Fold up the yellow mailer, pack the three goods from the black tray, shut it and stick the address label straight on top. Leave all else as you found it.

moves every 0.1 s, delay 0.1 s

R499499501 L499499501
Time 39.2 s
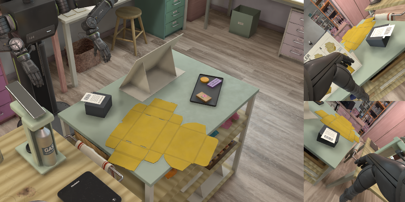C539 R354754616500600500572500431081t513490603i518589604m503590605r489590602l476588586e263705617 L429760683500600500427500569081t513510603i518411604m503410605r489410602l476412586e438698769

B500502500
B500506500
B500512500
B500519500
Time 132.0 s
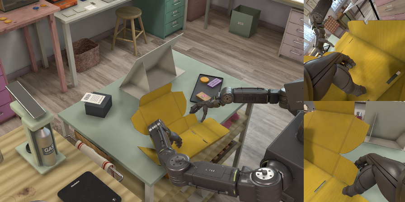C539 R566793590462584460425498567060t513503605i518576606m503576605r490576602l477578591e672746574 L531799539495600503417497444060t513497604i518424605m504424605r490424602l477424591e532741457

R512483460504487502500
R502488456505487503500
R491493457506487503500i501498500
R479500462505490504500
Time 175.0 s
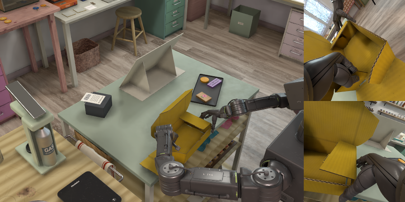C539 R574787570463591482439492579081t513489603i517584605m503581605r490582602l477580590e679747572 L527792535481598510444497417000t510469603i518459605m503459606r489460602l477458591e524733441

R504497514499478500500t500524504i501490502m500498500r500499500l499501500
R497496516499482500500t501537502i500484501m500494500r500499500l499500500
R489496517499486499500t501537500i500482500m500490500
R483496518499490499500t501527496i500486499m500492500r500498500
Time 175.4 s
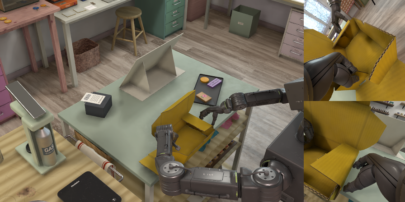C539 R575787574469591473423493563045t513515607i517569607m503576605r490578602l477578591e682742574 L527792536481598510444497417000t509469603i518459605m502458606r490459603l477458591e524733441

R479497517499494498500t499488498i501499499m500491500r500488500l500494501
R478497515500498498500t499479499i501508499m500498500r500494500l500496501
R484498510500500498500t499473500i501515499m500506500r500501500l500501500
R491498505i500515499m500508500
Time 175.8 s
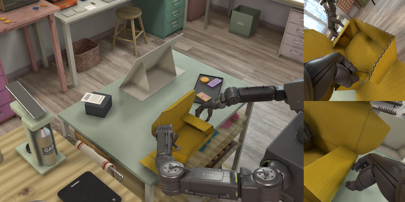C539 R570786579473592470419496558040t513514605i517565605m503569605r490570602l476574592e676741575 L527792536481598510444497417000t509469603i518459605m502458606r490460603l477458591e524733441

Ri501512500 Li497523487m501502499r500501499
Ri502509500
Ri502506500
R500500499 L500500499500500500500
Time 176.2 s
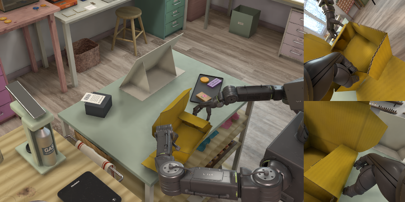C539 R568786580474592470419496559061t512503605i516578605m503576605r490576602l476578591e674741575 L527792536481598510444497417000t509469603i518459605m503458606r490460602l477458591e524733441

Ri503503499
Ri503502499 Lm500503498
Ri503501500
Ri502500500
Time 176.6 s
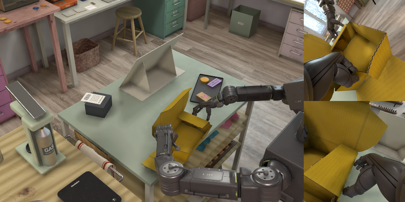C539 R568786580474592470419496559062t512503605i517579605m503576605r490576602l476578591e674741575 L527792535481598510444497417000t510469603i518459605m503458606r490459602l477458591e524733441

Ri502499500
Ri502498500
R498499499500500500500 L502503500
R496498499500501499500i501498501 L503506500499502500500
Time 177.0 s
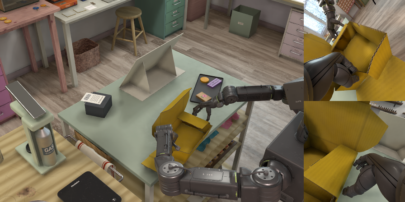C539 R568786580474592470419496559061t512503605i518578605m503576605r490576602l476578591e674741575 L527792535481598510444497417000t509468603i518459605m503458606r490459602l477458591e524733441

R491497501501502499500 L503507500
R486497504503503499500
R485496505505504501500 Lt502470484m501502499
R488496503508505504500
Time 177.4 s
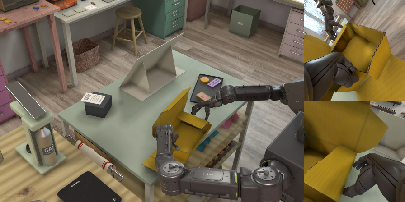C539 R566785581474592472421496561060t511502604i518574606m503576605r490576602l476578591e672741575 L527792536481598510444497417000t509469603i518459605m503458606r490460602l477458591e524733441

R492495499512504507500
R496494496516503510500t505503501
R498493494520500511500t506504501 Lm500503499
R499492492522498512500t507505501
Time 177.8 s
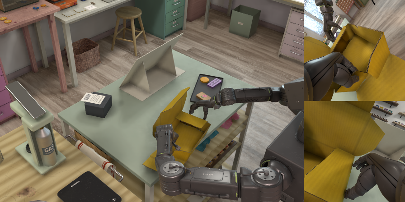C539 R564784582467593485424483562064t508499604i519576606m503576605r490576602l476578591e671743575 L527792536481598510444497417000t510469603i518459605m503458606r490460602l477458591e524733441

R499493491520493510500t508506501i499500500
R497496491517486506500t509507501
R496498491514480501500t510508501
R495499490511476498500t511508501
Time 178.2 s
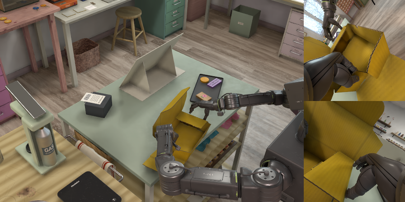C539 R563782581460592501421465550063t508500604i518576606m503576605r490576602l476578591e674745574 L527792536481598510444497417000t510469603i518459605m503459606r490460602l477458591e524733441

R494500490510474496500t511508500e493475508
R494501489508473495500t512509500
R495501489507473495500t512509500 Lt504470484i497522487m500501500r500503498
R495502490506473496500t511509500
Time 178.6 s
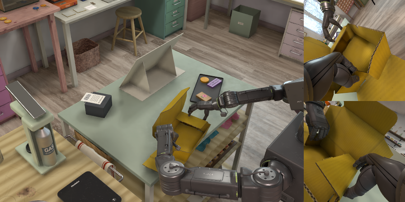C539 R562783578464593500409465522062t511501604i518576606m503576605r490576602l476578591e673739576 L527792536481598510444497417000t510469603i518458605m503459606r490461602l477458591e524733441

R496502491505473496500t510509500
R496502492505473496500m500499500
R496503492504472496500
R497504491503472496500t505509501
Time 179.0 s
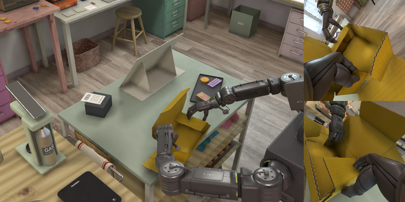C539 R562783575470595496405469492061t517502604i518576606m503577605r490576602l476578591e669730578 L527792536481598510444497417000t511469603i518458605m503459606r490463600l477458591e524733441

R498505489502471496500t503509501m501498501
R499505488501470497500t501509501
R499506489501473497500t500509501m501497501
R499506490500478497500t500509501
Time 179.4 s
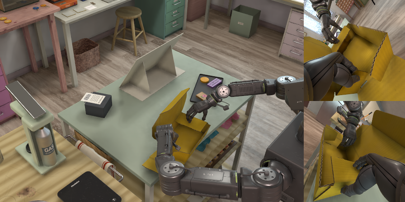C539 R561784573476597491411474463061t517503605i518576606m503577605r490576602l476578591e664733577 L527792536481598510444497417000t511469603i518458605m503459606r490463600l477458591e524733441

R499505493500486498500t500509500
R499505495t499509500
hold
Rt499510501m501497500
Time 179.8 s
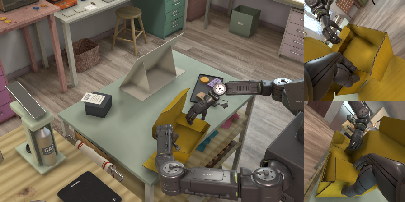C539 R562784571479597488417476450061t515502604i518576606m503576606r490576602l476578591e660736576 L527792536481598510444497417000t511469603i518458605m503459606r490463600l477458591e524733441

hold
hold
R502507498502490496500t499511500
R504512498505482493500
R504516498508479490500
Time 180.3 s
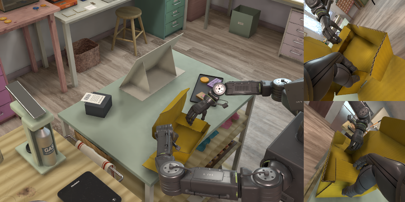C539 R562785571480597488418477448061t513502605i518576606m504576605r490576602l476578591e659736576 L527792536481598510444497417000t511469603i518458605m503459606r490463600l477458591e524733441

R503518498510480488500 Lt501470484m500500499
R502520499510483488500
R502522500510485488500t499505500
R502524502510487488500t499504500m501493502
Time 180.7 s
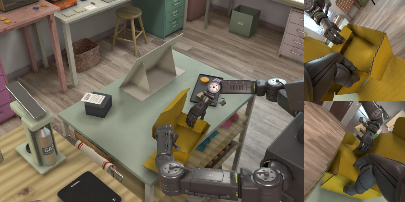C539 R562787571491599493429489431058t514507605i518576606m503579604r490576602l476578591e652735575 L527792535481598510444497417000t511469603i518458605m503459606r490462600l477458591e524733441

R503526502511488488500m501492502e476498493
R504528503511489488500t498502500i501498500m502491503r499500501e479498493
R505529504510490489500t498501500e481498494
R506531505510492489500m503490504 Lt501470484m500500501r501502499
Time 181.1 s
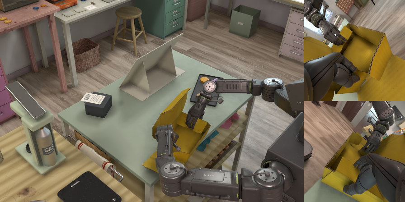C539 R562787571497600500438498422059t514507605i516578605m502579603r490577602l476578591e646734574 L528792535481598510444497418000t511469603i518458605m503458605r490462600l477458591e524733442

R499502503500500500500t498500500i502495501m503489505r500499500 L499502503500500500500
Rt498500500
Rt498501500i502496501m503489505 Lt501470484i497522488m500502499
hold
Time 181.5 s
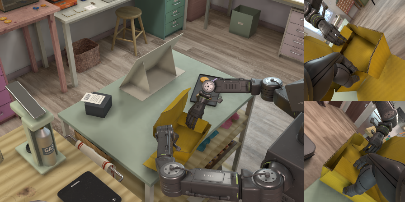C539 R562787571496600501440498420060t513503605i518575605m504576605r489576602l476578591e646733574 L528792535481598510444497417000t510469603i518458605m503458607r490461601l477458591e524734441

Ri500501500
Ri499502500
R503503502496502501500 L500504499
R504501505489504506500t498505500m500494500 L500507499
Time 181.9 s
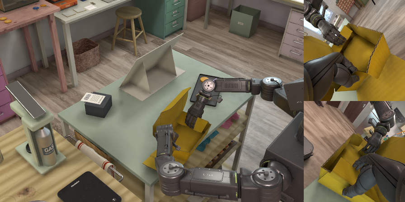C539 R561787572495600501439498421060t513501604i518574606m504574607r489576602l476578591e646733574 L527792536480598510444497417000t510468603i518458605m502458606r490460601l477458591e524733441

R505498507483507511500 Lm501501500r501505497
R505496509480509513500t499505500m500494499
R504495509480509514500m499497498 L500507499
R504495508480509514500t500504500m499500498 Lm500502499
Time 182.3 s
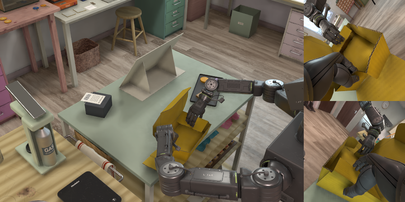C539 R562786573486598487436481426057t511503604i518575606m505570607r489576602l476578591e650737574 L527792536480597511444498417000t510468603i518458605m503458607r490460601l477458591e524734441

R503499506485507511500m499502499
R503505503490504507500m500505500
R502509501496502503500t501501500m500505500
R502512500500501500500m500504500
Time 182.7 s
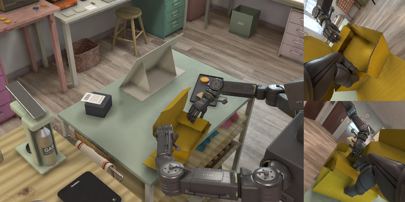C539 R563785575472592472434460436055t511506604i518575606m504571605r489576602l476578591e654743573 L527792536480597511444498417000t510468603i518458605m503458607r490460601l477458591e524734441

R500511498505500495500t502499501e496495500
R498510497510500490500t501498501
R497508496513500487500t501497500
R497507497513500487500
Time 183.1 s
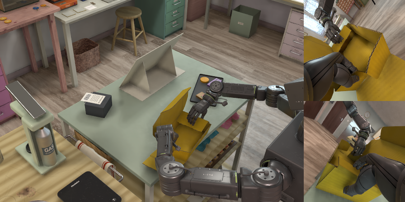C539 R563788575474593475433464435058t512505605i518575606m504576605r489576602l476578591e654743573 L527792536480597510444497417000t510468603i518458605m503458607r490460601l477458591e524733441

R499505498510500490500
hold
R500504500m499498500
Rm499497500 Lt501471485
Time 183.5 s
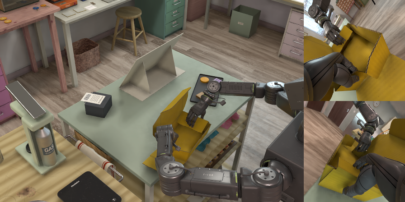C539 R563789574485598485430479432061t513503605i518575606m504578605r489576602l476578591e652739574 L527792536480597511444498417000t510468603i518458605m503458607r490460601l477458591e524733441

hold
Rm499496501
Ri500501500r501500500
Rm499495501
hold
Ri500500499
Rm500495501
Ri500499500m500494501 Lm500502498r501506497
Rt500503500i500496501m500498501r499497500l501497501
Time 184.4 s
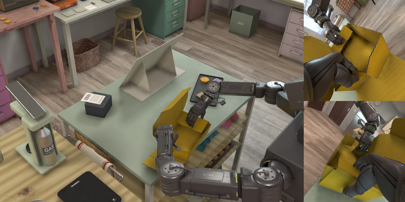C539 R563789574485598486430480432061t513503604i518576605m503577605r490576602l476578591e652739574 L527792536480597511444498417000t510468603i518459605m503458606r490460601l477458591e524733441

R501506500502499497500t500505500i500494500m500499500r499495500l501495501
R502507499504499495500t500505500
R503509500506498493500t500503500i500499500r500499500l500497500
R503509500506498493500t500506500i500497500m500497500r500498500
R503510500505498493500t500506500 Lm501501500r501507496
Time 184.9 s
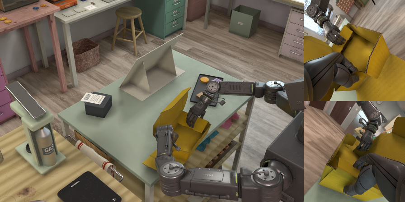C539 R563789574488599488430483431056t513507604i517574605m503578605r489575602l477572592e651738574 L527792536480597511444498417000t509468603i518459605m502458606r490460601l477458591e524733441

Rr501498501
Ri500496501
R503510500502499496500 Lm500503498r503509495
Rr500498500
